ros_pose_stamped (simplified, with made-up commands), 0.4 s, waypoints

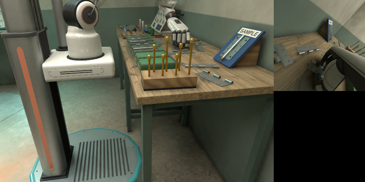R 629 273 818, 3 -3 -100, 26 -96 4, 20, tips 24 37 154, 24 95 156, 9 62 103, -14 57 92, -30 56 83. Base. Camera 166 -906 1118, 13 89 -43, 99 -16 -2
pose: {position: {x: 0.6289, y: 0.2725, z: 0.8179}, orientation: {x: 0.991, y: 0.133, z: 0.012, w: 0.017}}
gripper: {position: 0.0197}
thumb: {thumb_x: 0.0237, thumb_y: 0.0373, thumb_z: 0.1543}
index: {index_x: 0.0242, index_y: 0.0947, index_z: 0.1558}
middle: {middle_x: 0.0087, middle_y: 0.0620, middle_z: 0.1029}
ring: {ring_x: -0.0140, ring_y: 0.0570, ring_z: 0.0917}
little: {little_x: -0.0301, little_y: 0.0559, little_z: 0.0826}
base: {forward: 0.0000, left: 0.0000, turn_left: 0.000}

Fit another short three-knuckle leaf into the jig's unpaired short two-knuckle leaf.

pose: {position: {x: 0.6289, y: 0.2722, z: 0.8203}, orientation: {x: 0.991, y: 0.133, z: 0.012, w: 0.017}}
gripper: {position: 0.0053}
thumb: {thumb_x: 0.0256, thumb_y: 0.0539, thumb_z: 0.1491}
index: {index_x: 0.0267, index_y: 0.0807, index_z: 0.1504}
middle: {middle_x: 0.0087, middle_y: 0.0620, middle_z: 0.0961}
ring: {ring_x: -0.0139, ring_y: 0.0575, ring_z: 0.0855}
little: {little_x: -0.0294, little_y: 0.0574, little_z: 0.0773}
base: {forward: 0.0003, left: -0.0001, turn_left: 0.000}
